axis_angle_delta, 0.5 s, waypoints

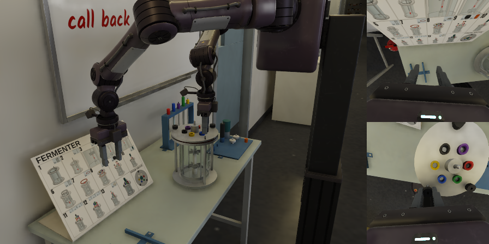R 324 33 262, 0 0 -100, 19 -98 0, 22. L 537 349 239, 0 0 -100, -29 -96 0, 44. Base. Camera -51 1050 691, 39 -85 -34, -91 -41 -2

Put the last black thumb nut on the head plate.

right position: 0.0 -0.1 -1.2; gripper: 0.0
left position: 0.0 0.0 0.0
base: 0.0 0.0 0.0
